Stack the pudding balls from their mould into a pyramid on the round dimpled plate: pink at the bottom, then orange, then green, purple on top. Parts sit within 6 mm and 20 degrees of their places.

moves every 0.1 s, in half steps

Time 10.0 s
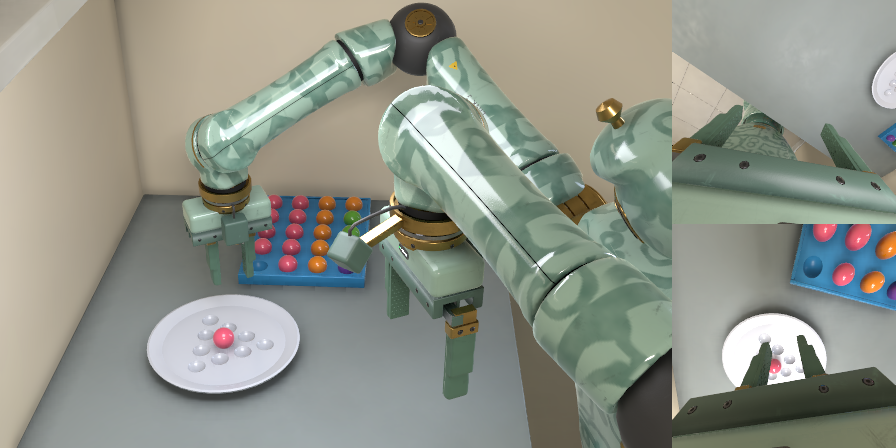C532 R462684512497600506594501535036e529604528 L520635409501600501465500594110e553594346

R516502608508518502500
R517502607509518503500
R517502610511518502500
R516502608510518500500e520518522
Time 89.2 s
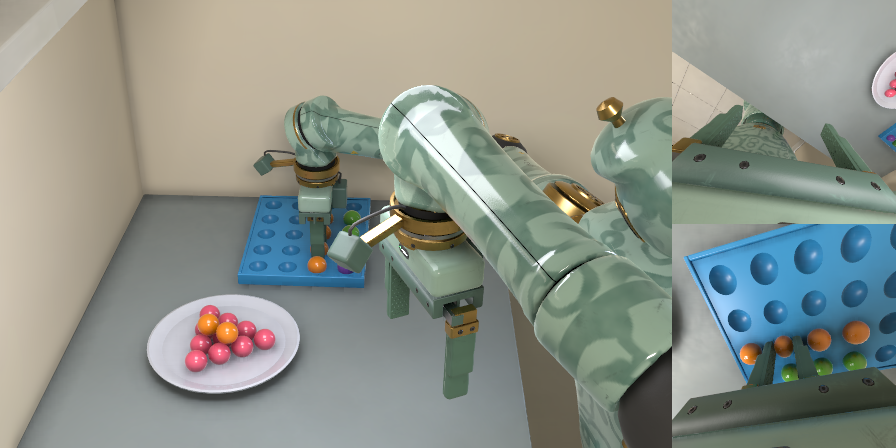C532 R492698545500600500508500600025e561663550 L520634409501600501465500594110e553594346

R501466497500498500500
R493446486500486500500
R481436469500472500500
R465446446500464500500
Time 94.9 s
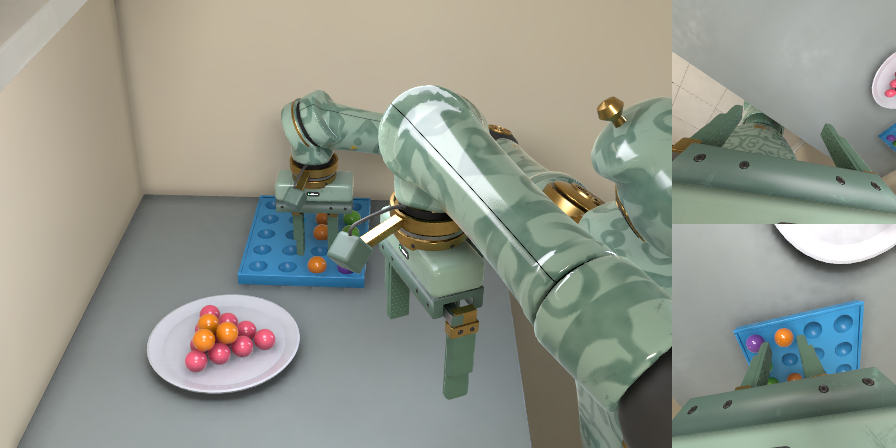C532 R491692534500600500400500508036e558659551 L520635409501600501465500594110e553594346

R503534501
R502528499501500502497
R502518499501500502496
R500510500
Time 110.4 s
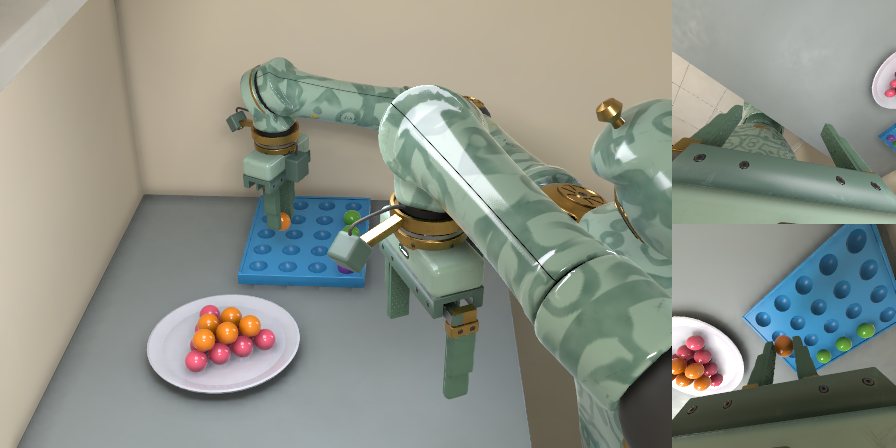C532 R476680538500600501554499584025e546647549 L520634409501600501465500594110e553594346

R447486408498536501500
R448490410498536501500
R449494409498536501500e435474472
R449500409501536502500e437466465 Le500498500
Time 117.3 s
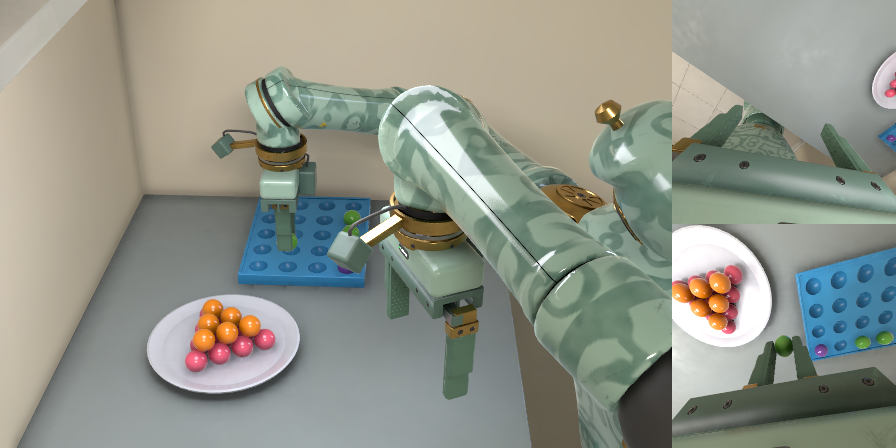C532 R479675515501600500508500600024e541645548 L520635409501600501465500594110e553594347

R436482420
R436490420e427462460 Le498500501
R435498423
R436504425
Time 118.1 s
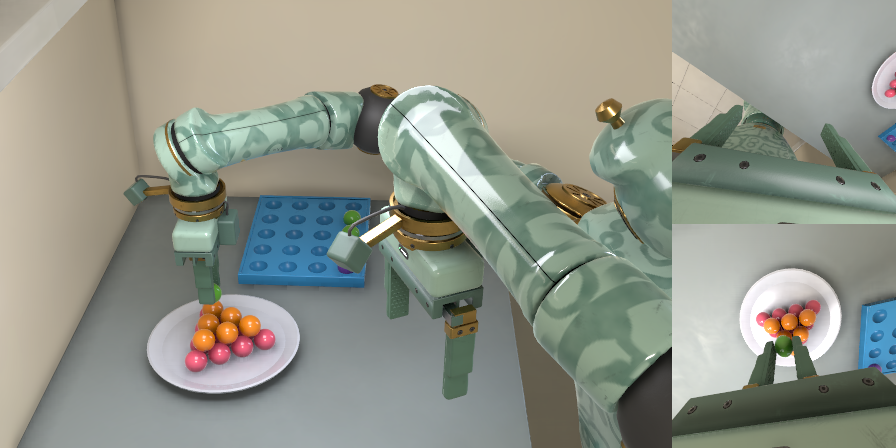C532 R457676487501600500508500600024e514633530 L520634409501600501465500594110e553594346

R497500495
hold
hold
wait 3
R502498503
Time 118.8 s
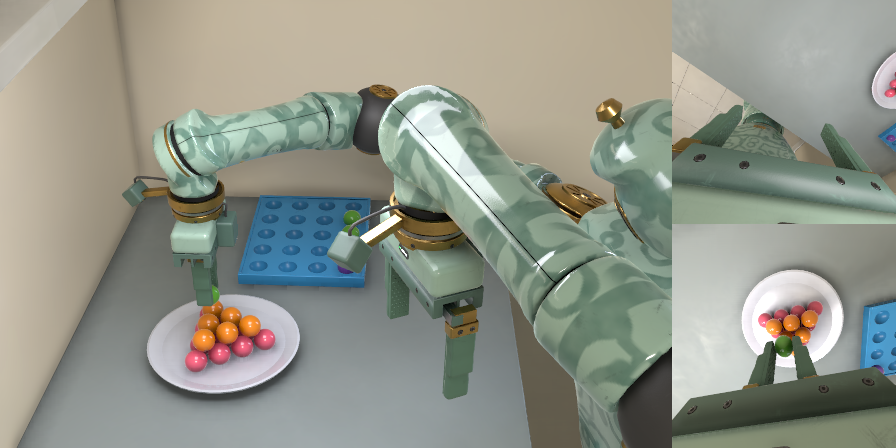C532 R456676487500600500508500600024e514633529 L520634409501600501465500594110e553594346

hold
hold
hold
R501518497
R502536496e502502503
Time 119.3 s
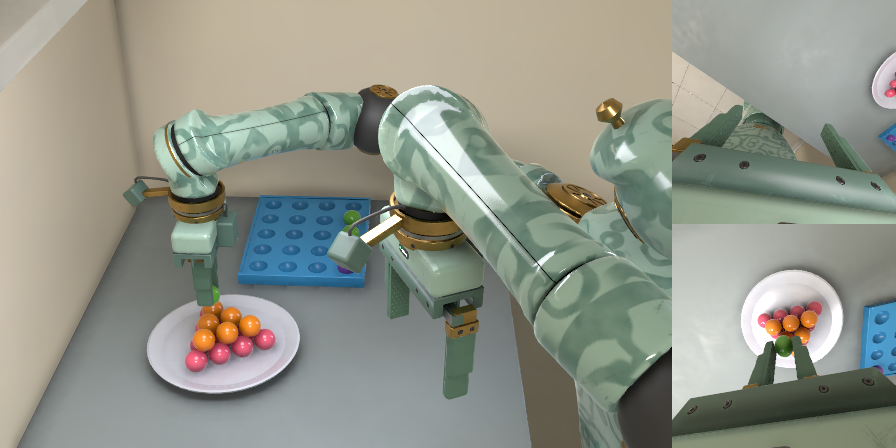C532 R456677487500600500508500600024e514634530 L520634409501600501465500594110e553594346

R502540496
R502532499
R502524499
R500514500500498500512
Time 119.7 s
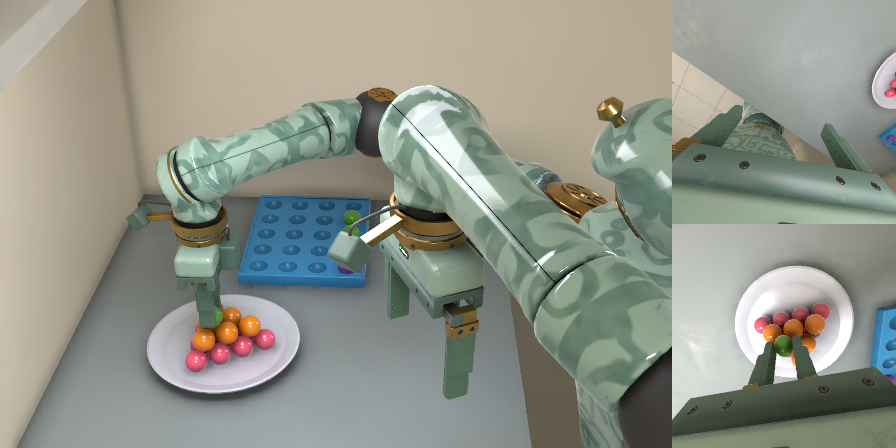C532 R456685487500600500508500600024e514635530 L520635409501600501465500594110e553594346

hold
hold
hold
hold
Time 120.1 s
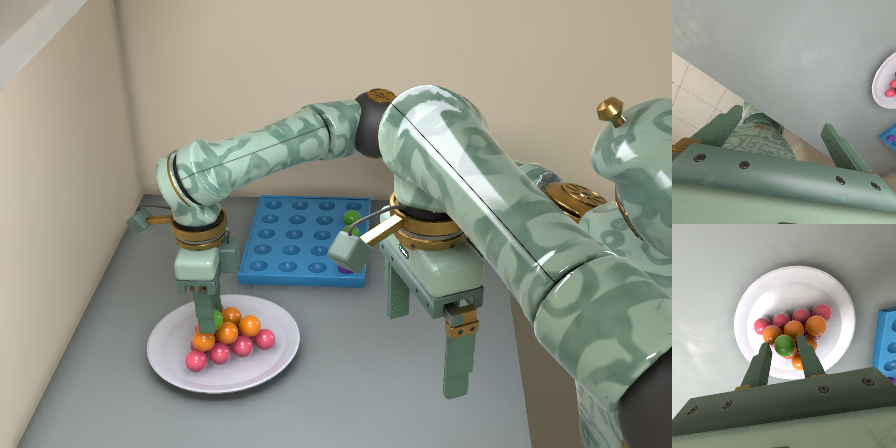C532 R456686487500600500507500600036e514635530 L520634409501600501465500594110e553594346

hold
R503480501
R505458504
R519442524
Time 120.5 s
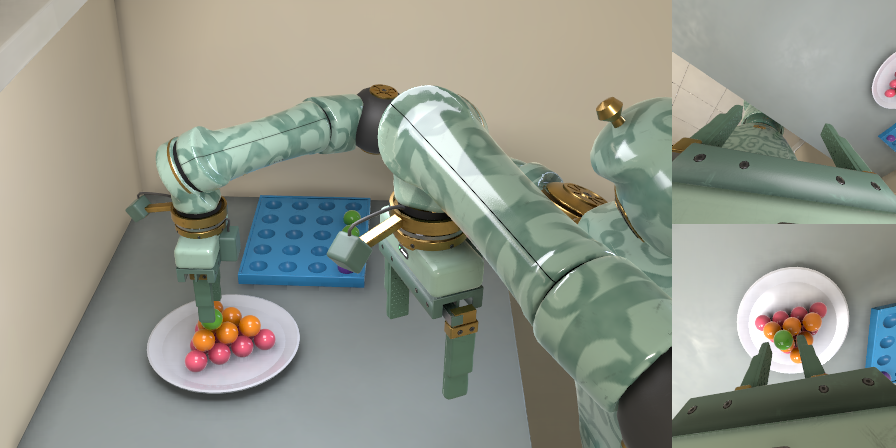C532 R457680488500600500507500600036e514633530 L520634409501600501465500594110e553594346

R534440547
R551464571500502500500
R562494586
R565514591500500500500
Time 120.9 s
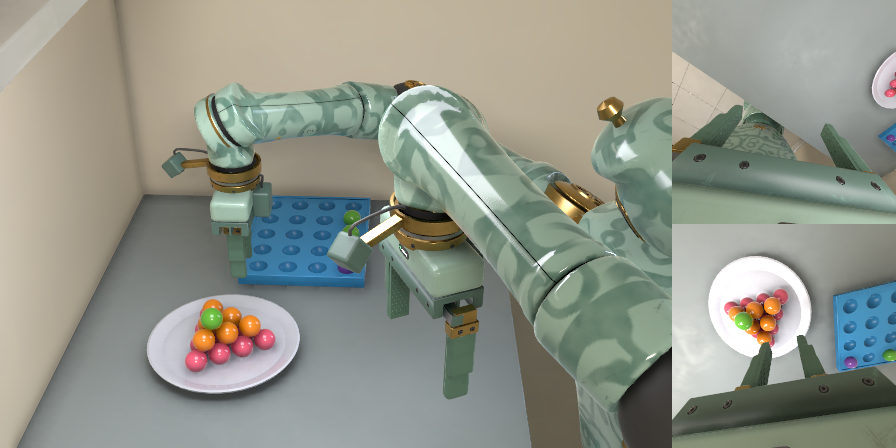C532 R468674504499600500508500600036e526636540 L520634409501600501465500594110e553594346

R565522591
R565526591
R565528591
R565530591e582554524
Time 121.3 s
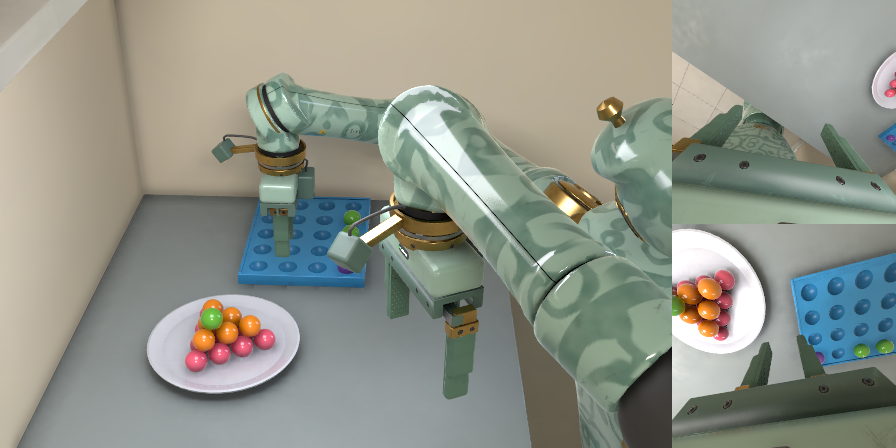C532 R482680523499600499508501600036e542650548 L520634409501600501465500594110e553594346

R565530591e583538518
R568530592e588522515
R567528590e583520508
R564524590e575516504
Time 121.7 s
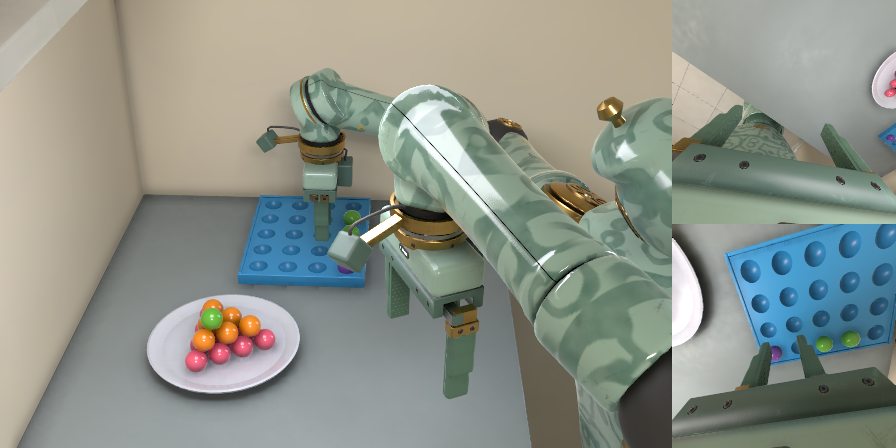C532 R496686543499600499508501600036e561657551 L520634409501600501465500594110e553594346

R560522585e565516499
R548516566e549510498
R533510545e530502498
R517504522
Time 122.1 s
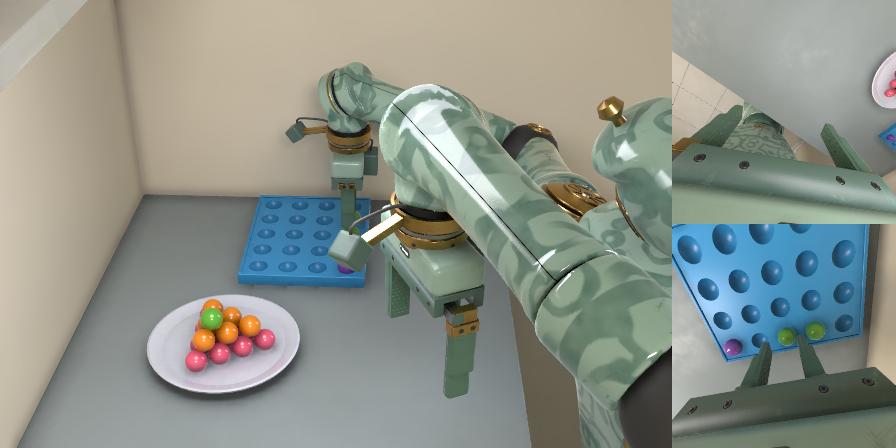C532 R505690556500600500508500600036e572659551 L520634409501600501465500594110e553594346

hold
R500500500
hold
R500502500
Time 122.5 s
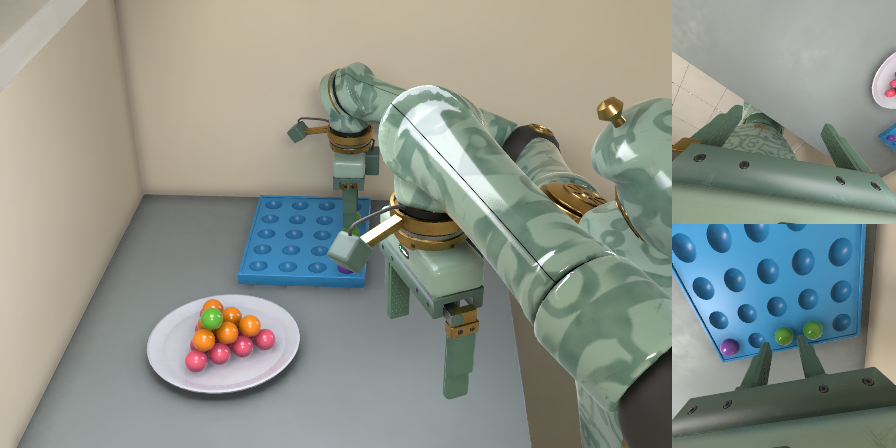C532 R505690556500600500508500600036e573659551 L520634409501600501465500594110e553594346

R500514500500502500500
R500528500
R500530500
R500526500500500500497
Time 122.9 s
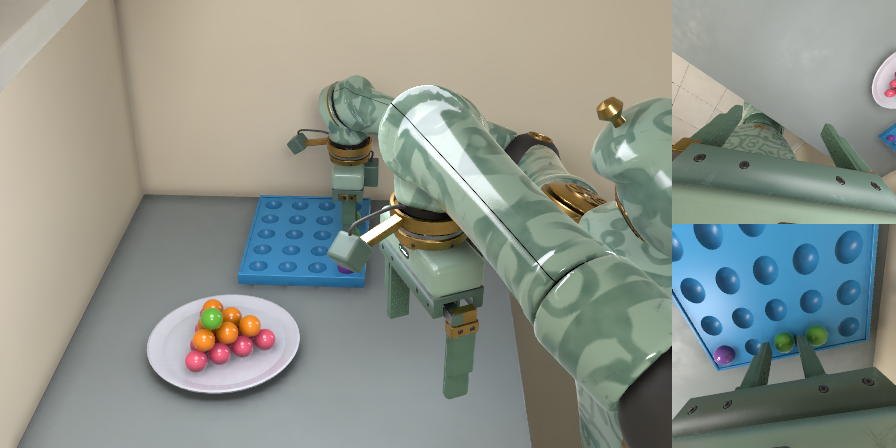C532 R505696556500600500509500600036e573663550 L520634409501600501465500594110e553594346

R500518500500500500496
R502512499
R503504501500500500497
hold
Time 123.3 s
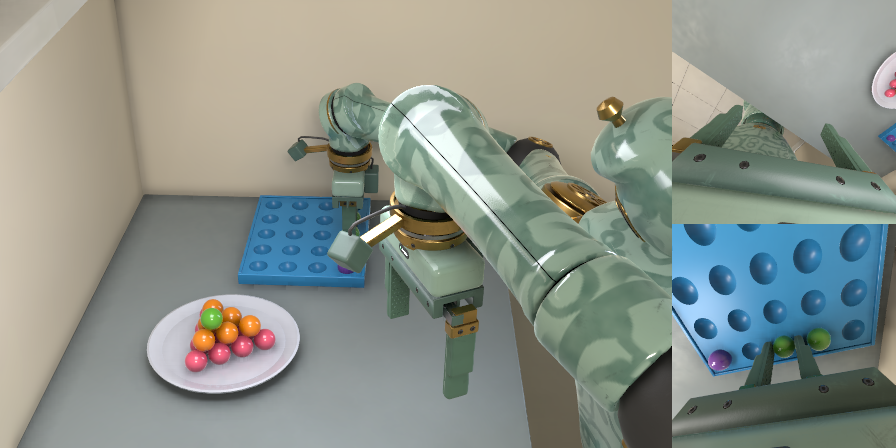C532 R505698556500600500509500600029e573664550 L520634409501600501465500594110e553594346

R500498500500500500497
hold
hold
hold
R502482499500500500497
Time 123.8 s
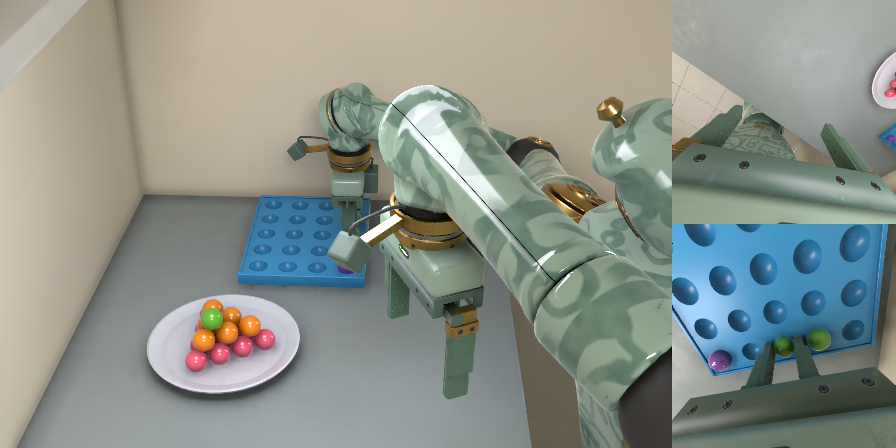C532 R505698556500600500509500600027e573664550 L520634409501600501465500594110e553594346

R499462496500500500496
R490442482
R478430464
R465440442
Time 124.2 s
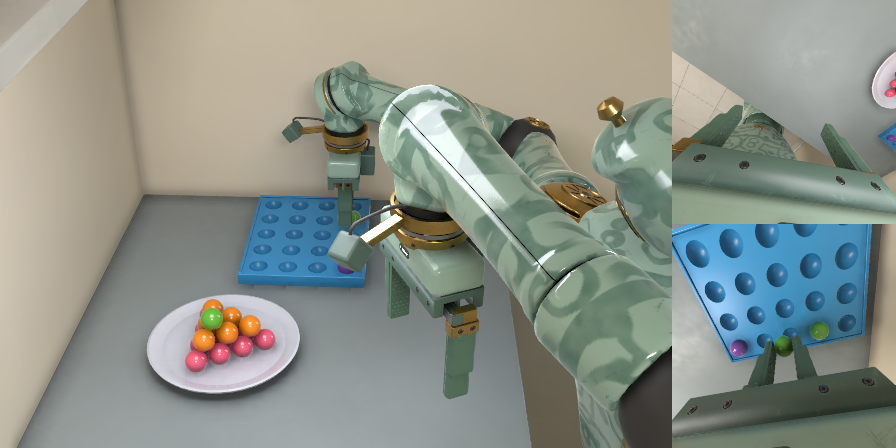C532 R502686552500600500509500600024e570655552 L520634409501600501465500594110e553594346

R452456424
R447468415e434472499
R446472414e426486495
R444470412e419484488
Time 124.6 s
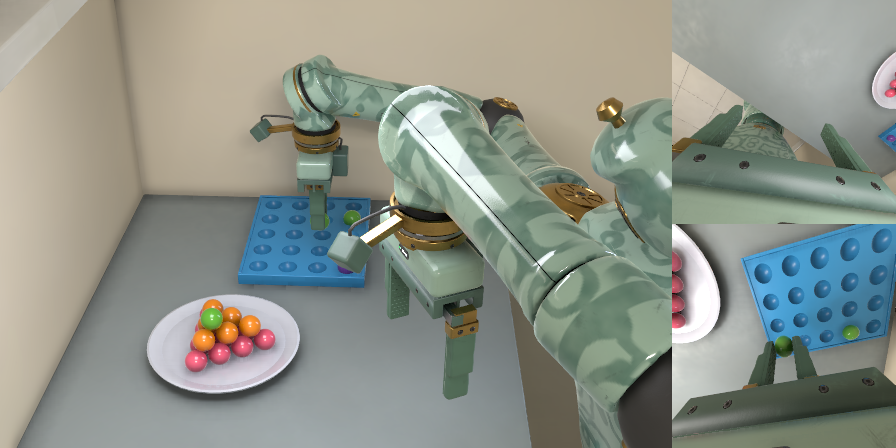C532 R491678534500600500509500600024e556649552 L520634409501600501465500594110e553594346

R446472411e418484486
R446478411e419484481
R444482412e421478474
R444490412e422474468
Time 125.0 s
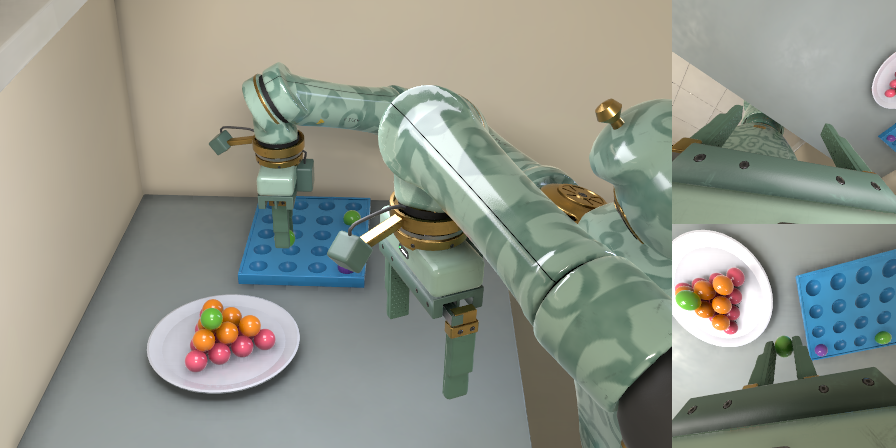C532 R479674515501600500509500600024e538644547 L520634409501600501465500594110e553594346

R446498411e426470466
R447506412499498503500e434466460 Le500500500
R450510420499498503500
R462510441
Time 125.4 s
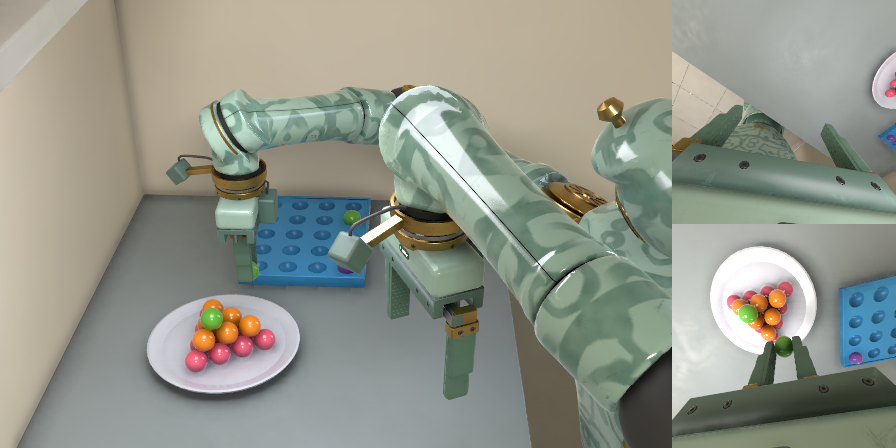C532 R469674498500600501508499600024e523637538 L520635409501600501465500594110e553594346

R475510459
R489504484
R497500495
hold
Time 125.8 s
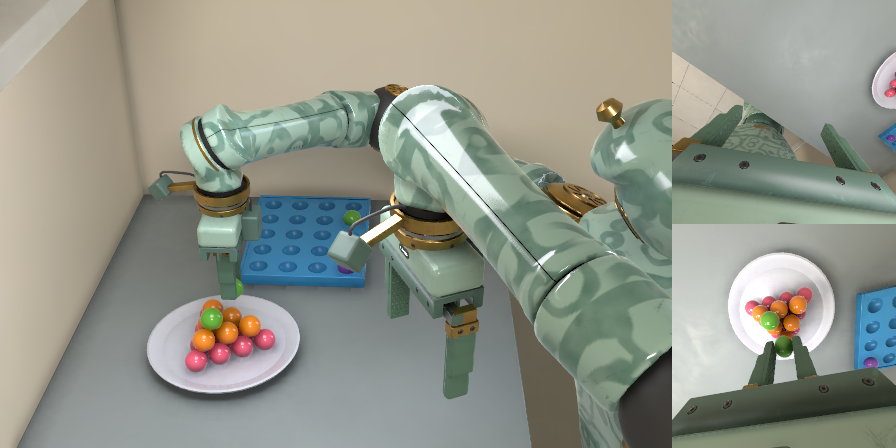C532 R464676490500600500508500600024e519635535 L520634409501600501465500594110e553594346

hold
R504518502
R504534502
R504538502
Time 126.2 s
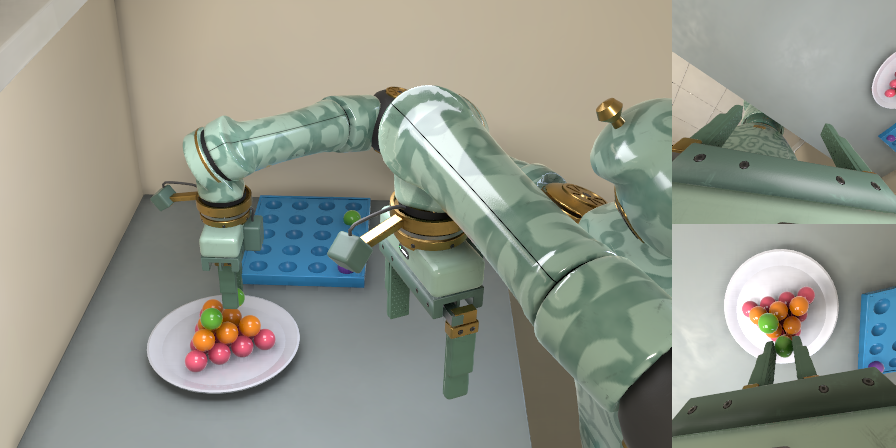C532 R464681491500600500508500600024e520637535 L520634409501600501465500594110e553594346

R503532501e503500505
R500522500
R500512500500498500512
hold
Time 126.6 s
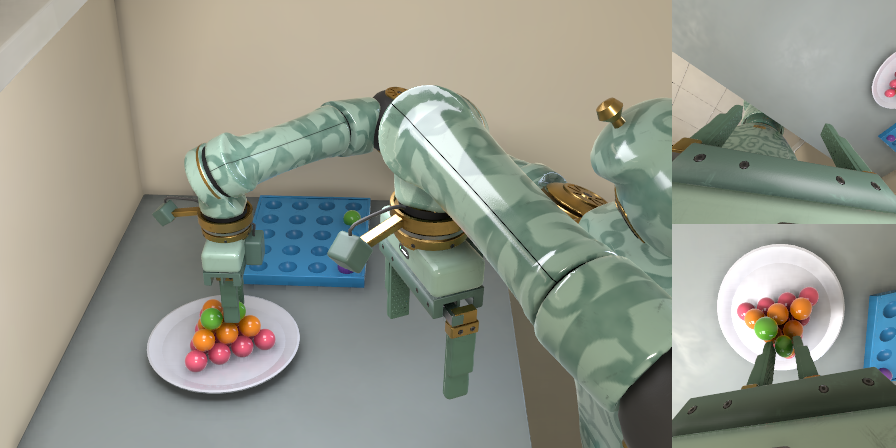C532 R464686491500600500507500600036e520637536 L520634409501600501465500594110e553594346

R502500499500500500500
hold
hold
hold
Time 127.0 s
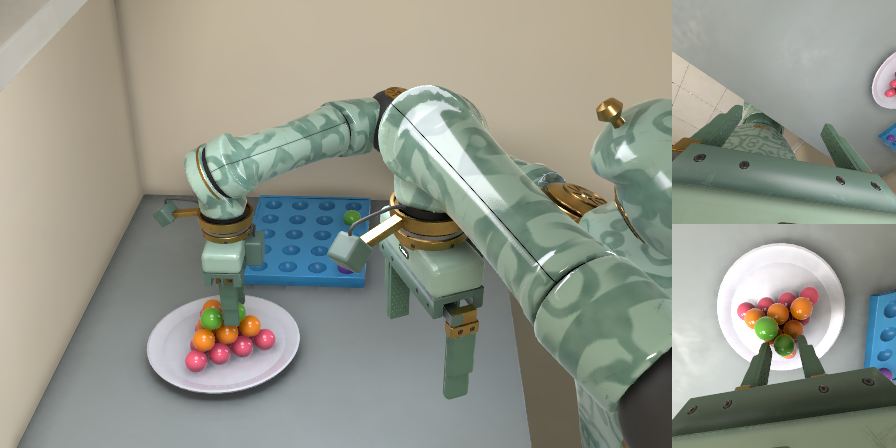C532 R464686490500600500508500600036e520637536 L520634409501600501465500594110e553594346

R501482502
R503462505
R511446519
R523440540
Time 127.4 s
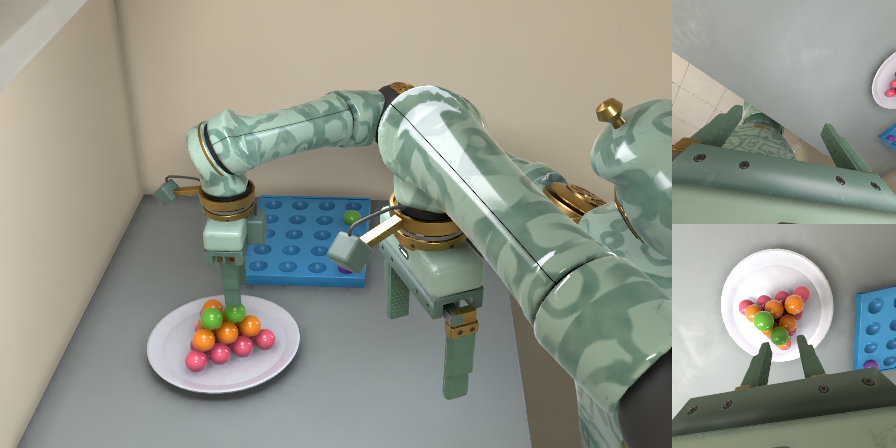C532 R466677493500600500507500600036e521635536 L520635409501600501465500594110e553594346

R537458564
R547486582
R551508591
R552518593
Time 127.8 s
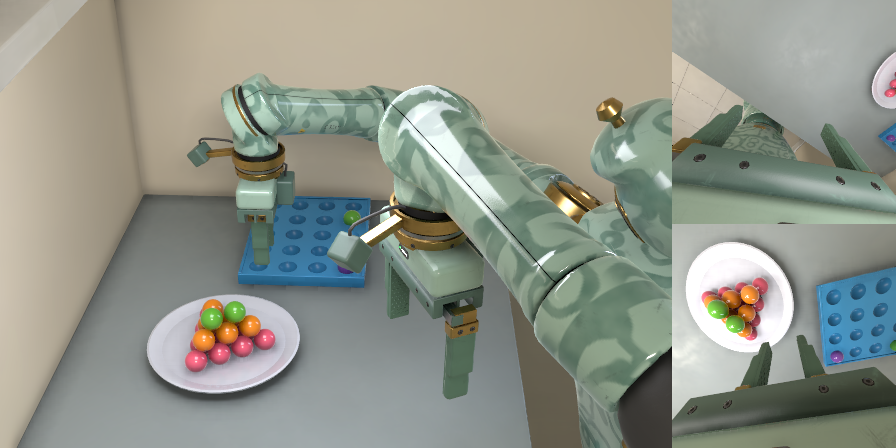C532 R475675511500600500507500600036e533642544 L520635409501600501465500594110e553594346

R552522590
R551524589502502499500e566550522
R549526590e572536521
R551526591e572522516
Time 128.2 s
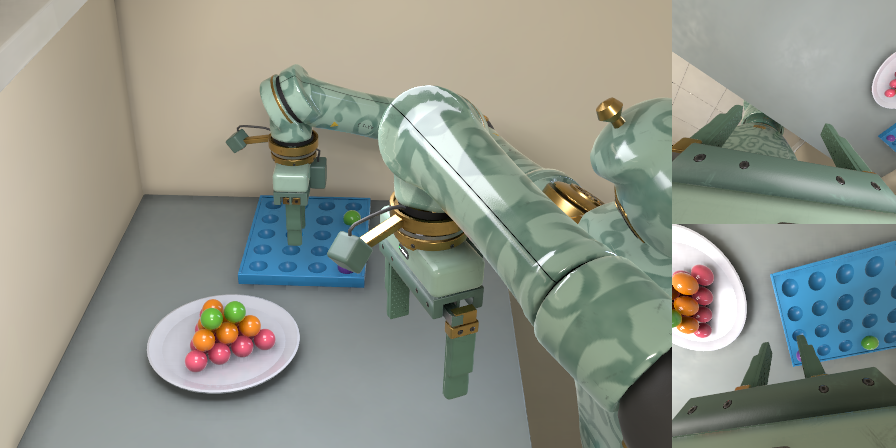C532 R484679528499600499508501600036e548652550 L520634409501600501465500594110e553594346

R551526591e572514513
R551524591e569514509
R552524590e561516504
R551522589e552516501
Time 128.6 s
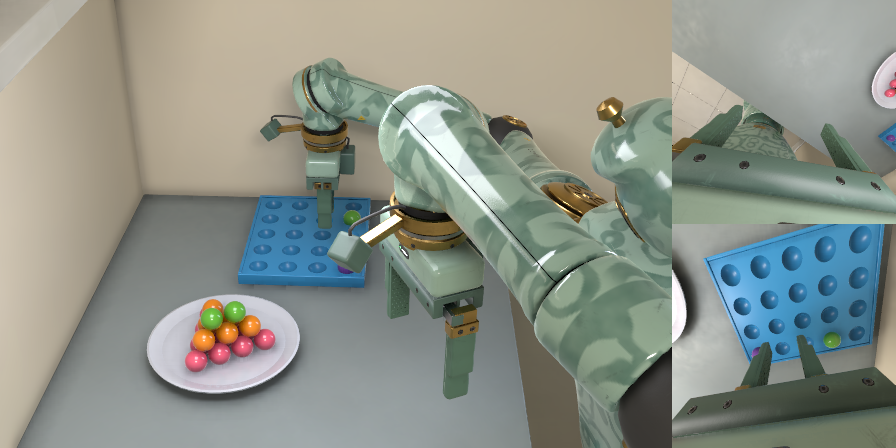C532 R497686551500600500508500600036e563656552 L520635409501600501465500594110e553594346

R548520588e545518498
R545520580e535512498
R536514563e525510497
R524508542e512504499
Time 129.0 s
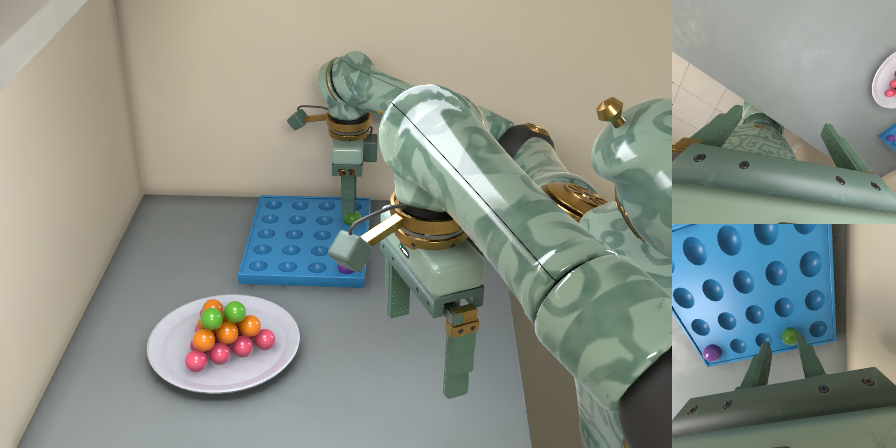C532 R505689566500600500508500600036e571659551 L520634409501600501465500594110e553594346

R511504519e506506498
hold
hold
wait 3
R499498498
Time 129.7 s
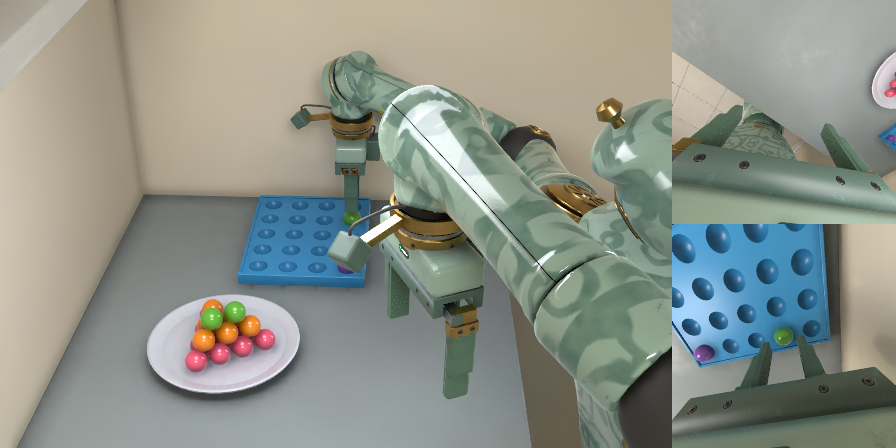C532 R506690568500600500508500600036e572660551 L520634409501600501465500594110e553594346

hold
hold
hold
R500514500
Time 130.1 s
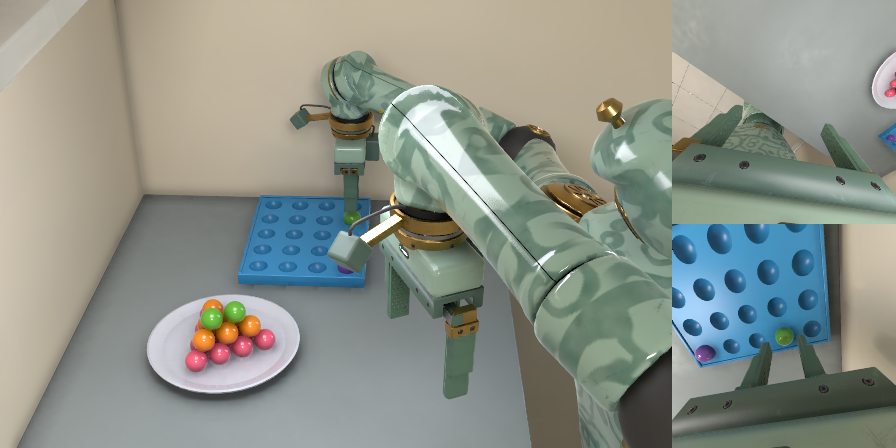C532 R506690568500600500508500600036e571660551 L520634409501600501465500594110e553594346

R500530500
R503534501
R502528499500500500497
R502518499500500500496
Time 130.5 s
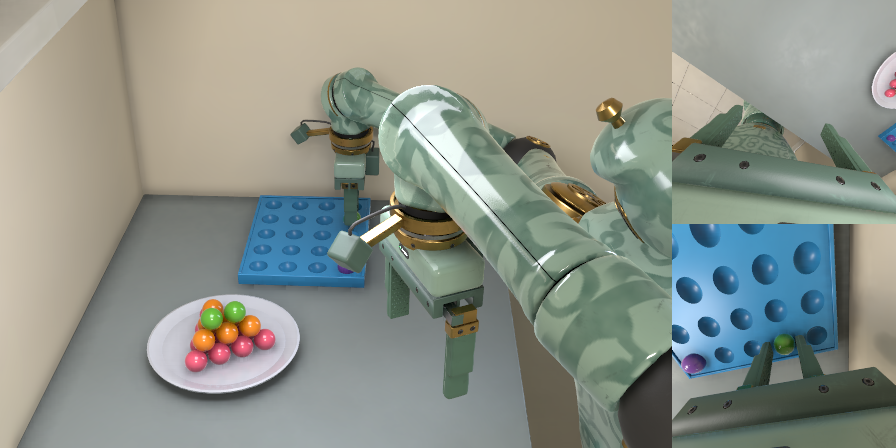C532 R506697568500600500508500600032e572664550 L520634409501600501465500594110e553594346

R500510500
R500504500500500500497
hold
R502500499500500500497
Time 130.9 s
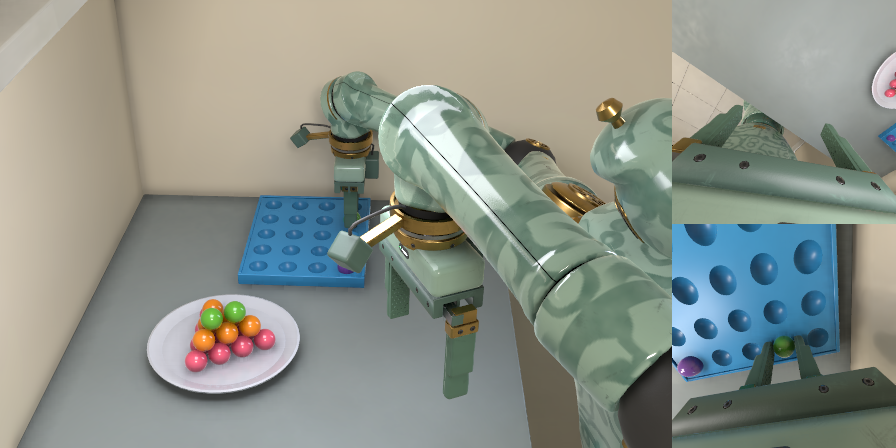C532 R505698568500600500508500600029e572665550 L520634409501600501465500594110e553594346

hold
hold
hold
R501498502500500500497
R501496502500500500496
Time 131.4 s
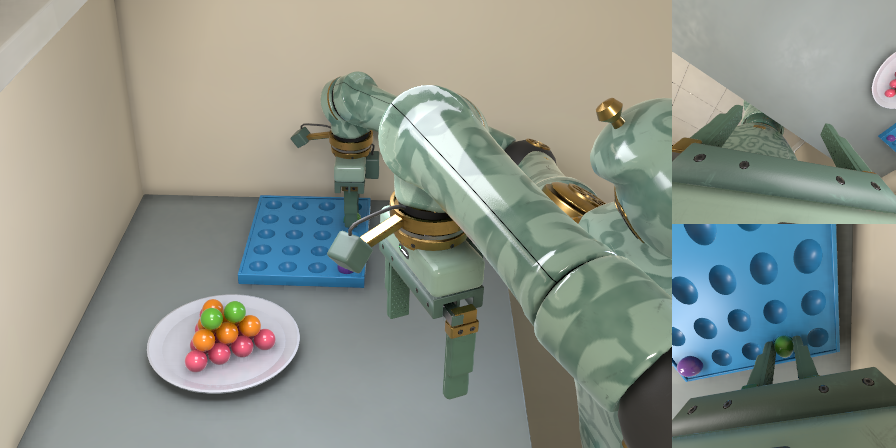C532 R506698568500600500508500600025e572665550 L520634409501600501465500594110e553594346

R500482500
R499464496500502500500
R490444482500514500500
R479432466500526500500
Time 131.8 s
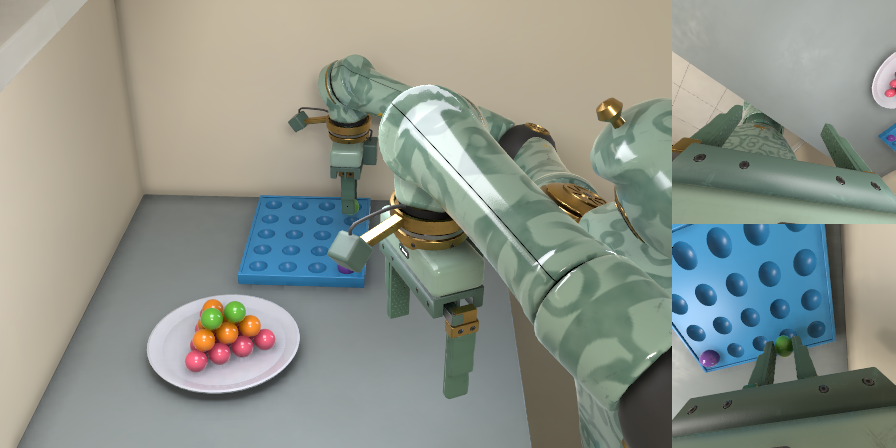C532 R504689565500600500516500599024e571659551 L520634409501600501465500594110e553594346

R462444444500530500500
R449462426498532501500
R445472416498532501500e450476501
R445476416500530500500e437492497
